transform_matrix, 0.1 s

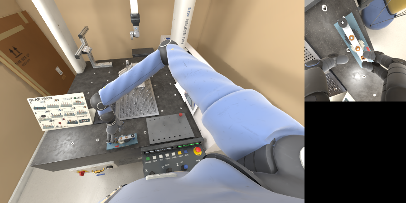R 532 120 111, 1 0 -100, -80 60 -1, 35, tips 0 -29 158, 15 29 160, -15 29 160. Base. Camera 133 -25 874, 63 -19 -75, -28 -96 0
matrix: -0.603 -0.798 0.006 0.532 -0.798 0.603 -0.003 0.120 -0.002 -0.007 -1.000 0.111; gripper: 0.035; thumb: 0.000 -0.029 0.158; index: 0.015 0.029 0.160; middle: -0.015 0.029 0.160
base: 0.000 0.000 0.000

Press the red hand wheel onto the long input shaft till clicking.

matrix: -0.540 -0.842 0.006 0.538 -0.842 0.540 -0.001 0.065 -0.003 -0.006 -1.000 0.108; thumb: 0.000 -0.030 0.158; index: 0.015 0.028 0.160; middle: -0.015 0.028 0.160
